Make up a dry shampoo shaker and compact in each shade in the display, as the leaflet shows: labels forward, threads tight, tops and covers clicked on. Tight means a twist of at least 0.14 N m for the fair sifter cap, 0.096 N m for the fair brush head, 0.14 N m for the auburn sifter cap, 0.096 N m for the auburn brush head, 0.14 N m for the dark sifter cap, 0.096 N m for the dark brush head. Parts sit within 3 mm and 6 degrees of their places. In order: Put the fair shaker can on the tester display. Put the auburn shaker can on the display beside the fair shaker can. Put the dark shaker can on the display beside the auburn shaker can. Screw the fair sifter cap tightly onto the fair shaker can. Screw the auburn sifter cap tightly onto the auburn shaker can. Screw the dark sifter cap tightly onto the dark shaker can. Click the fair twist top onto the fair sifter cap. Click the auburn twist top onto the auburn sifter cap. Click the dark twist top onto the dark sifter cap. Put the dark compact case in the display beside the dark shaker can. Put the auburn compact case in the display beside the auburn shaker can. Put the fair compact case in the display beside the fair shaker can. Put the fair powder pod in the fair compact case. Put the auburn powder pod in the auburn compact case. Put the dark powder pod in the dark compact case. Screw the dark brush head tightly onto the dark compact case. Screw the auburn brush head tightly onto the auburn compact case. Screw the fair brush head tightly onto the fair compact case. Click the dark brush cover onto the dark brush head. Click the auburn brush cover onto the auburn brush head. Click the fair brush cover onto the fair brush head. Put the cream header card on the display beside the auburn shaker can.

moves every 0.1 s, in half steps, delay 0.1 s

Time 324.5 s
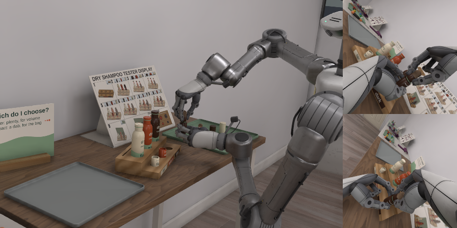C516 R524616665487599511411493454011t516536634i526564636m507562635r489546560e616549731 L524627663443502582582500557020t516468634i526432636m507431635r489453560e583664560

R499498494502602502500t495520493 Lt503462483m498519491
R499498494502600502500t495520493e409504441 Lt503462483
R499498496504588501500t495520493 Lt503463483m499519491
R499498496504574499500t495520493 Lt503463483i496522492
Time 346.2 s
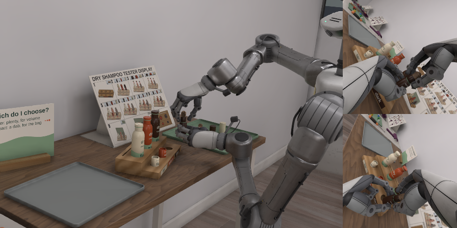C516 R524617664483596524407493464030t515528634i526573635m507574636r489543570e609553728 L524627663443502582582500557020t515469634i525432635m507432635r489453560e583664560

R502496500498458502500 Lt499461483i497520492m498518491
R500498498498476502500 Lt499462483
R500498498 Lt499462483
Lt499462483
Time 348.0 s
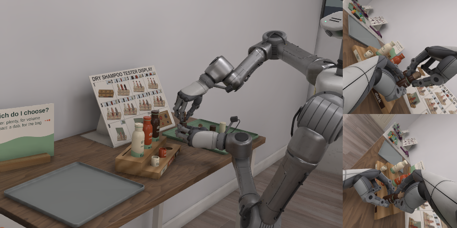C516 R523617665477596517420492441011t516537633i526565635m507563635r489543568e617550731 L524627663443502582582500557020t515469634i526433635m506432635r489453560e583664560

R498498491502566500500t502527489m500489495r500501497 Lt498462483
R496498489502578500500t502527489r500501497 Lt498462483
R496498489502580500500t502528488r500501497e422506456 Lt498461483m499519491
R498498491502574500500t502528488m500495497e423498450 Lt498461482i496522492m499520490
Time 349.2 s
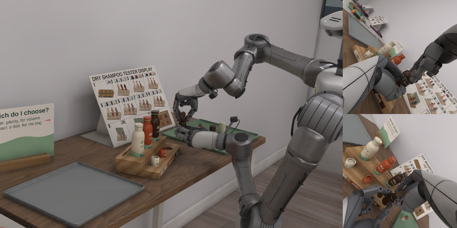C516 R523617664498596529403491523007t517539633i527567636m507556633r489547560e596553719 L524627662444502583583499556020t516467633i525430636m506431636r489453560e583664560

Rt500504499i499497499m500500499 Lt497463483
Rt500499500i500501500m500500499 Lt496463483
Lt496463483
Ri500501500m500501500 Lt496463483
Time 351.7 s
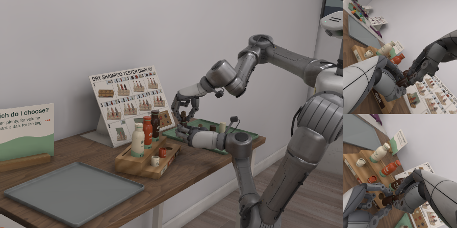C516 R523617664492596528400491502014t516535634i525564635m507565636r489544570e601554723 L524627663443502582582500557020t515468634i526432635m509432635r489453560e583664560

Rt503530487i498488495m499485493r500500497 Lt495461483m497518491
R500498498500506500500t504533486i497486495m499483492r500500497 Lt495462483i497520492
R498498498500526500500t504533486r500500497e474496480 Lt494462483
R497498495500542500500t504533486r500500497 Lt494462483
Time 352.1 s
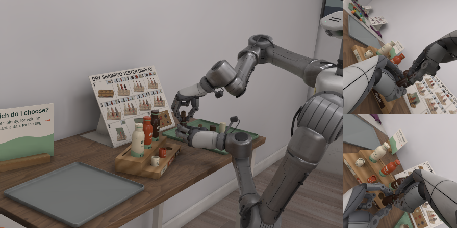C516 R523617665494596528401492506012t516536634i525563635m507565636r489544566e601554723 L524627663443502582582500557020t515469634i527433636m507432635r489453560e583664560

R497498495502550500500t504533485r500501497 Lt494462484
R499498496502552500500t504533486i498488495r500501497 Lt494462484i495519493
R498500498502548500500t504533486i498489495r500501497e454496457 Lt494463484
R498500498502540498500t504532486i498490496r500501498 Lt494463484
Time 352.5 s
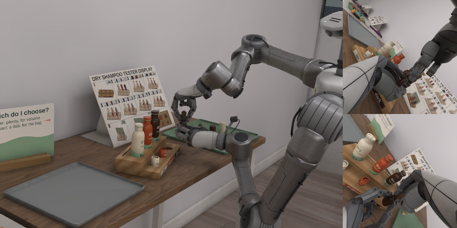C516 R523617664503596528408492539011t516536634i526560634m508565636r489545562e592554716 L524627663444502583583500556020t515468634i527432636m507431635r489453560e583664560

R500498498502528498500t504532486i498491496 Lt494463484i496520492m499519491
R502498498502518500500t504531487i498492497r500502499 Lt495461483i497521492m499520490
Rt503530487m497481491 Lt495461482
R502498500500502500500t503530487m497481490 Lt495461483
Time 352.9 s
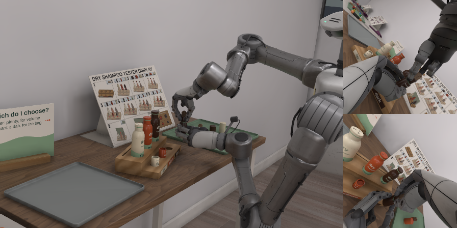C516 R523617664508596528417491555010t516537634i526559634m508566636r489546561e587553711 L524627663444502583583500556020t516468633i527433636m509431635r489453560e583664560

Rt503530487 Lt495462483i495519492m497519490
Rt503531487m500480490 Lt494463484m496519491
Rt502521492i499496498m501487494 Lt494464485i496518493m496518491
Rt500505499i500499500m501497499 Lt495463484
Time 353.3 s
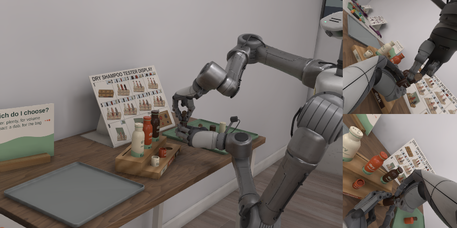C516 R523617664509596527417492554008t517538634i525558633m504566636r489547560e587553711 L524627663444502583583500556020t515469634i526433636m508431635r489453560e583664560

Rt500499500i500501500m501500500 Lt495462483i497519492m499519490
Rt500499500m499500500 Lt495462483
Rt500499500i500501500m499500500 Lt495462484m498519491
Ri500502500m499501499 Lt496461483
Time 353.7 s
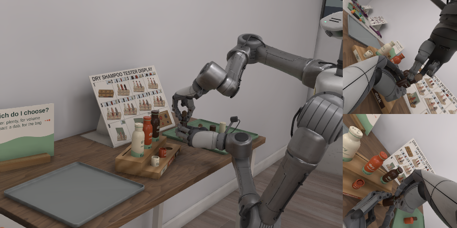C516 R523617664509596527417492555012t516535634i525559633m505568637r489547560e587553711 L524627663444502583583500556020t515469634i527434635m509432635r489453560e583664560

Rt500497499i500505500m500503499 Lt496460482
Rt499493499i501512501m501507499r500498504 Lt496460482
R502498498500492500500t499492500i500514502m502505500r500497507 Lt496460482
R503498497500468500500m502502500r500497507 Lt496460482m499519491
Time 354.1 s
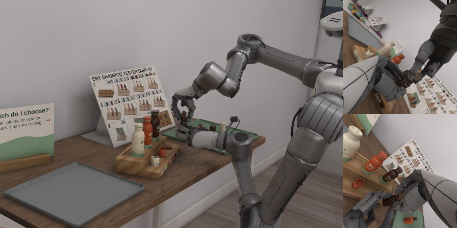C516 R523617664508596527417492554023t515531633i526567634m505573636r489546562e587553711 L524627663443502582582500557020t515469634i527433635m507432635r489453560e583664560

R507500497500442500500t500499501i500503501r500499506 Lt496460482
R508500500500418500500r500500504 Lt496460482
R508498500500404500500r500500503e591502571 Lt496460482
R508498502498398502500e600498567 Lt496460482
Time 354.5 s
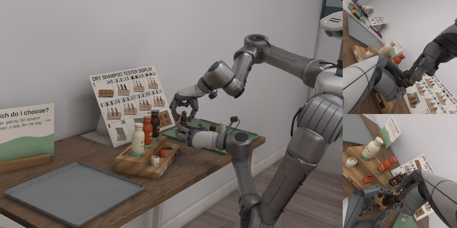C516 R523617664496596529401492512030t515528634i526573635m507573636r489544570e596554719 L524627662443502582582500557020t515469634i527433635m507432635r489453560e583664560

R508498502498398502500 Lt496460482
R508498502498396500500 Lt496460482
R506498501498402500500 Lt496460482i495519492
R502496500496424501500e531446501 Lt496460482
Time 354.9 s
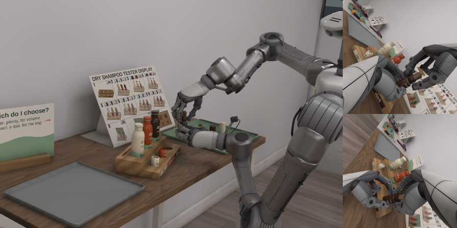C516 R524617665479596520418494443029t515528634i526573635m507573636r489543571e614552730 L524627663443502582582500557020t515469634i527433635m507432635r489453560e583664560

R500496500496444501500 Lt496460482
R500496500496454499500 Lt496460482i497520492
R500496502498456500500e487442475 Lt496460482i498521492
R500496502500452500500e487502495 Lt496460482
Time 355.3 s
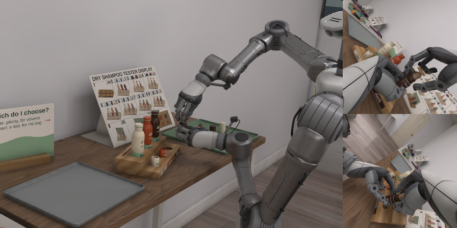C516 R524617665473596508448492415029t515528634i526573635m507573636r489543571e618539729 L524627663443502582582500557020t515469634i525433635m507432635r489453560e583664560

R502496500500446500500 Lt496459482i497520492
R505498497498452500500 Lt496459481
Lt496460482
R503498495500492498500 Lt496460482
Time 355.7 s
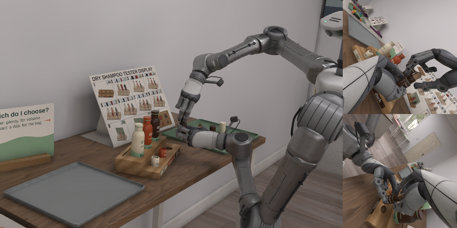C516 R524617665470595498478491403029t515528634i526573635m507573636r489543571e616545730 L524627663443502582582500557020t515469634i525433635m507432635r489453560e583664560

Lt496460482
Lt496459482
R500498498 Lt496459482
Rt501504500i500496500m500496500 Lt496459482
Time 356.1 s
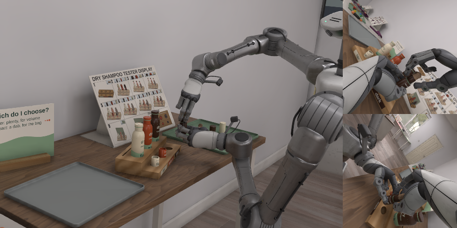C516 R524617665471596498480491402029t515528634i526573635m507573636r489543571e615546730 L524627662443502582582500557020t515469634i525433635m507432635r489453560e583664560

Rt501507500i500493500m500492500 Lt496459482
R503500497t502510500i500490500m500490500 Lt496459482
Rt501505500i500494500m500494500 Lt496459481
Rt500501500 Lt495460481
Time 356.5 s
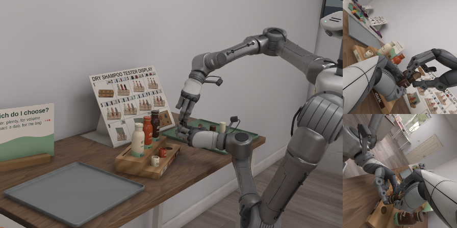C516 R524617665471596498480491402015t516534635i526565636m507565636r489543571e615546730 L524627663443502582582500557020t515469634i525433635m507432635r489453560e583664560

Rt501509497i499497498m500496497r500500499 Lt495459481m499518491
Rt502518494i498493497m500492496r500500497 Lt495459481
Rt502524491i498490496m499490495 Lt495460482
Rt502522492r500500497 Lt495460482
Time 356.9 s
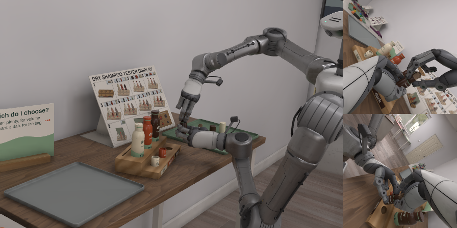C516 R524617665471596498480491402013t516536634i526565635m507565635r489544569e615546730 L524627663443502582582500557020t515469634i525433635m507432635r489453560e583664560

Rt502522492i498489496m499489495r500500497 Lt495460482
Rt502521492r500500497 Lt495460481
Rt502521492r500500497 Lt495460481
Rt502521492r500501497 Lt495460481
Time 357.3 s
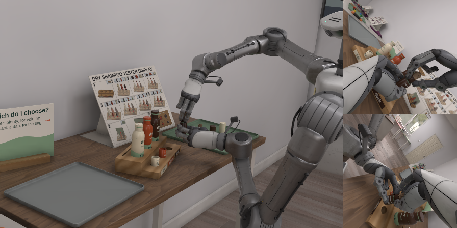C516 R524617665471596498480491402012t516536634i526565635m506564635r489544566e615546730 L524627663443502582582500557020t515469634i525433635m507432635r489453560e583664560

Rt501521492r500501497 Lt495460482
Rt501521492r500501497 Lt495460482
Rt501521492r500501498 Lt496479493i499511497m499510496
Rt501521492 Lt500500499i500501500m500501500
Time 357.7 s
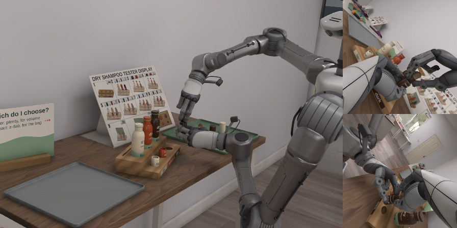C516 R524617665471596498480491402012t516536634i526565635m506564635r489545562e615546730 L524627663443502582582500557020t515469634i525433635m507432635r489453560e583664560

Rt501521492r499502499 Lt500501500i500499500m500499500
Rt501521492
Rt501521492 Lt500499500i500499500m500499500
Rt501521492 Lt500500499
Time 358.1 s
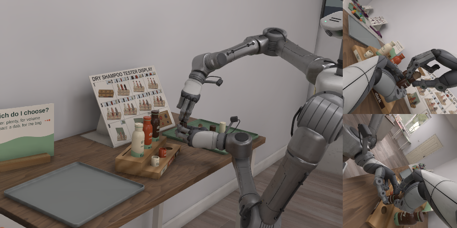C516 R524617665471596498480491402012t516537634i526565635m506564635r489547560e615546730 L524627663443502582582500557025t515472634i525431636m507430635r489453560e583664560

Rt501521492 Lt499504500i499495500m500495500
Rt501521492 Lt499507500i500490499m500491499r500502505
Rt501521492 L506498491t499508501i500489500m500489500r500503507
Rt501521492 L515498477i501493500m500493500r500503507
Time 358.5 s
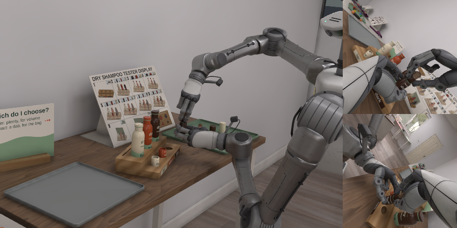C516 R524617665471596498480491402012t516537634i526565635m506564635r488547560e615546730 L524627663443502582582500557036t514476633i525424635m507424635r489455563e583664560

Rt500521492 L525498462t500502500r500501506
Rt500521492 L534496450e517512461
R497500497502506500500t500521492 L534496450m500501500e517512461
R490508498502518500500t500521492 L528498457r500500501e516510467
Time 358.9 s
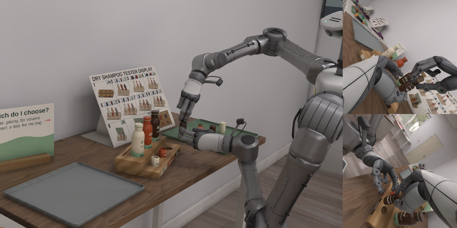C516 R524617665471596497480491402012t516537634i526565635m506564635r488547560e615546730 L529627656443502582582500557044t514479634i526419635m507419635r489457570e587666554

R486514497500528500500t500521492 L518498473e511506480
R484516497500534500500t500521492 L507498487r500500501e502502492
R484516498502538500500t500521492
R484518497502538502500t500520492 L501498496
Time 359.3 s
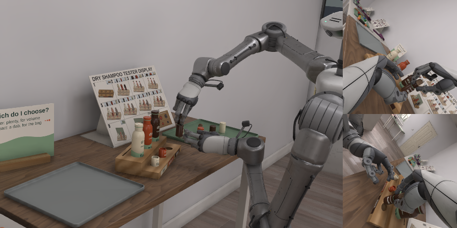C516 R521620665472596504460492409012t516537634i526565635m506564635r488547560e614541727 L533627650443502582582500557044t514479634i526419635m507420635r489456571e589668549

R485518493500538502500t500520492e492536508
R487520493500540502500t500520493e498590528
R481522502500546502500t500520493e496604528
R475524501499552504500t499520493e483596513
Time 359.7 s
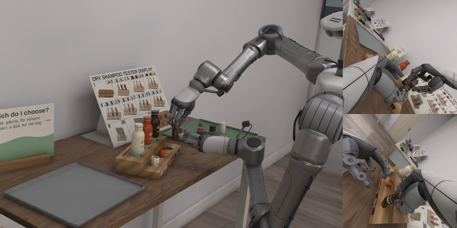C516 R517624665475596512436493424012t516537633i526564635m506564635r488547560e611544727 L533627650443502582582500557044t514479634i526419635m507420635r489456571e589668549

R474522496499550504500t499521493e477580503
R480516496500536502500t499521493e477554495
R490508498502522502500t499521493
R496504499502512502500t499521492
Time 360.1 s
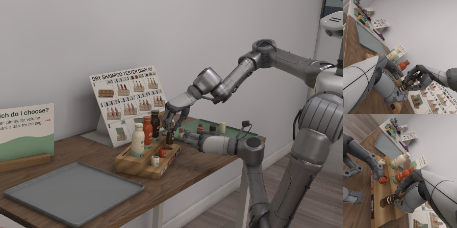C516 R513629665479596518416492446012t516537634i526564635m506564635r488547560e608559728 L533627650443502582582500557044t514479634i526419635m507420635r489456571e589668549

R498502498502506502500t499521492
R498502498500504500500t499521492
Rt499520492
Rt499520492
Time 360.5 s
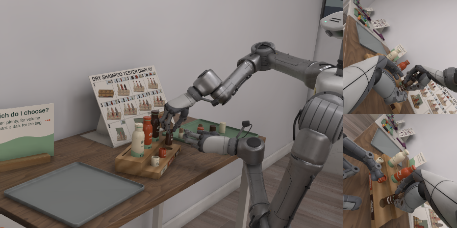C516 R512630666479596520413491451012t516537634i526564635m506564635r488547560e607562728 L533627650443502582582500557044t514479634i526419635m507420635r489456571e589668549

Rt499520493
Rt499520493
Rt499520493
Rt498520493
Rt498521493
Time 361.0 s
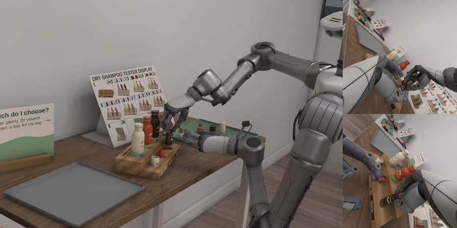C516 R512629666479596520413491451012t516536634i526564635m506564635r488547560e606562728 L533627650443502582582500557044t514479634i526419635m507420635r489456571e589668549

R502502498502498498500t498521493
R502510498504494493500t498521493
R502516498504494491500t498520492
R500516498501496494500t498520492
R500516498t498520492
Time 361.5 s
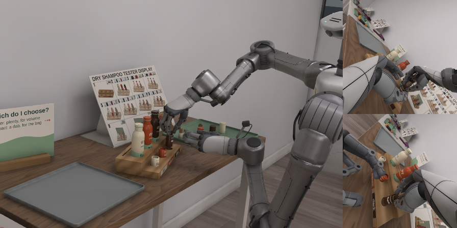C516 R512632666482596521415496448012t516536634i526564635m506564635r488547560e605561727 L533627650443502582582500557044t514479634i526419635m507420635r489456571e589668549

R502520498t498520493
R502520498t498520493
R501518496t498520493
R501512496t498520493
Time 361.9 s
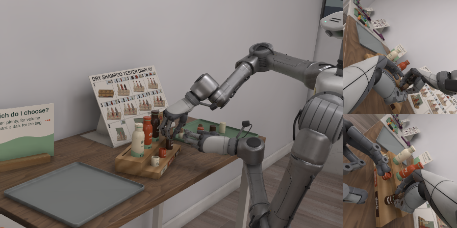C516 R512636666483596521415496447012t516536634i526564635m506564635r488547560e605564727 L533627650443502582582500557044t514479634i526419635m507420635r489456571e589668549

R501508496t498520493
Rt497520493
Rt497521493
Rt497521493
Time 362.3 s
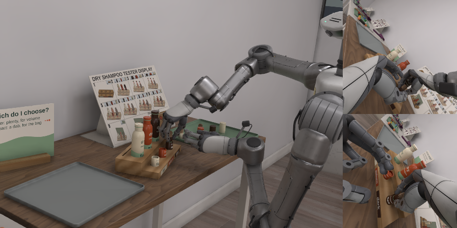C516 R512638666483596521415496447012t516536634i526564635m506564635r488547560e604565727 L533627650443502582582500557044t514479634i526419635m507420635r489456571e589668549

Rt497521493
Rt497521493
Rt498512496i499494498m500494497
Rt500501500i500499500m500499500
Rt500499500i500501500m500501500
hold
Rt500500499i500501500m500501500
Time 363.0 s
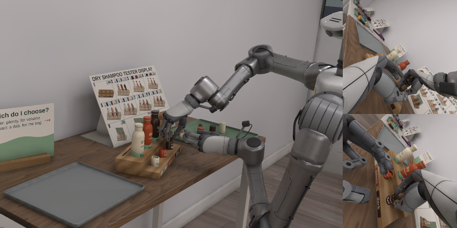C516 R512638666483596521415496447014t516535634i526565635m506565635r488547560e604565727 L533627650443502582582500557044t514479634i526419635m507420635r489456571e589668549

R502500498t500499500i500501500m500501500
Rt499496500i500505500m500504500
Rt499492500i500509500m500509500r500498505
R500490498t499494500i500507500r501497507
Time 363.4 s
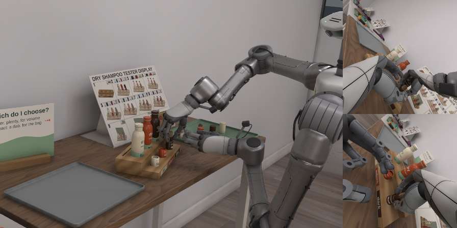C516 R512638666483596521415496447018t516533634i526567635m506567635r488547560e604566727 L533627650443502582582500557044t514479634i526419635m507420635r489456571e589668549

R500472498m501504500r501497507
R501446496r500499506
R501420496i499500500r500500504e505430495
R500404498e508416492
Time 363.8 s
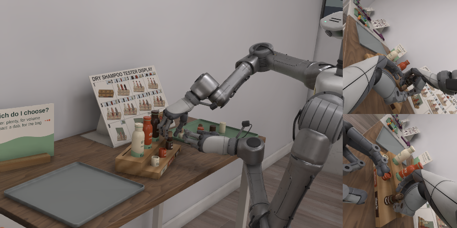C516 R512633666483596520415496447031t515527634i526574635m507574635r489543568e605562727 L533627650443502582582500557044t514479634i526419635m507420635r489456571e589668549

R500398498e510422490
R501410496r500500501
R500430498
R501456496
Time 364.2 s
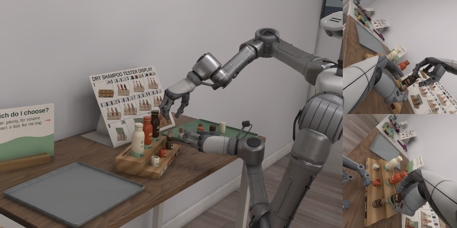C516 R512614666483596521415496447031t515527634i525574635m507574635r489544571e608546726 L533627650443502582582500557044t514479634i526419635m507420635r489456571e589668549

R500480498
R500494498
hold
hold
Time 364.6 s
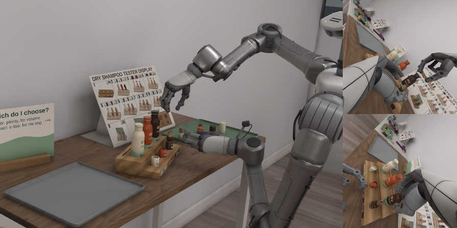C516 R512608666483596521415496447031t515527634i525574635m507574635r489544571e608542725 L533627650443502582582500557044t514479634i526419635m507420635r489456571e589668549

Ri500501501
Rt499493502i499510503m499491494
Rt496480502i496523502m498480478
Rt495470500i496532499m499473457
Rt495471497i494527496m501482458
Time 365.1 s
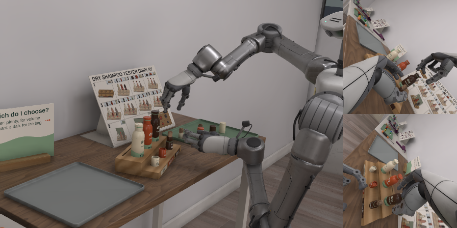C516 R512608666483596521415496447044t512514636i523591638m505558620r489544571e608542725 L533627650443502582582500557044t514479634i526419635m507420635r489456571e589668549

Ri494515497m501494473
Rm501500487
Rm500501494
hold
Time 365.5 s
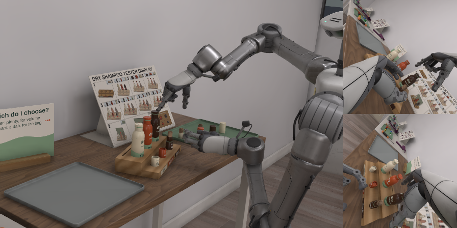C516 R512608666483596521415496447073t509490633i516612634m507546583r489544571e608542725 L533627650443502582582500557044t514479634i526419635m507420635r489456571e589668549

hold
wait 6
R517498516500504498500 L503498515491510494500t500498500i500503500m500503500
R533496538498510498500 L503498533482524490500t501496501i500505500m500504501
R550494562497518497500 L505498550470536485500i500505500m500504500e459488518
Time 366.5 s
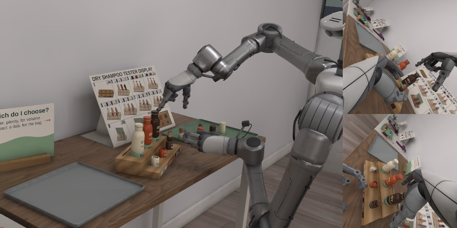C516 R513608667484596521414497448073t509490633i516612634m506547581r489544571e610542725 L533627651445505584584500555043t514479634i526420635m507420635r489456571e589668550

R560494579497524497500 L507498561460546485500t501496500i500504500m500504500e429478523
R567494587497526497500 L508496567454552488500t500496499e380454525
R569494587495526497500 L509496570451554491500t501486497i499507499m499508498r500500498e335424523
R567492587495526497500 L508496567450554495500t500499500i500501500m499500500r499500500e318396525
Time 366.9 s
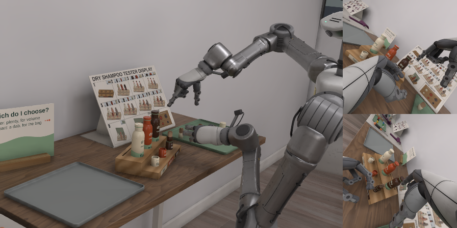C516 R525607683488597520408497462073t509490633i516612634m506547581r489544571e625542732 L535628664474531591596501527032t515474634i526425635m507425635r489456571e575663554

R567494587495528497500 L508498567449554499500t500494499i500504499m500503499r500500499e346390538
R569494587495528497500 L507498569448554505500t499506501i500497500m500496501r500500501e384394550
R573492586495526497500 L509496572449554509500t499504501e411396560
R576492582495526497500 L511496572452552514500i500497501e426392567
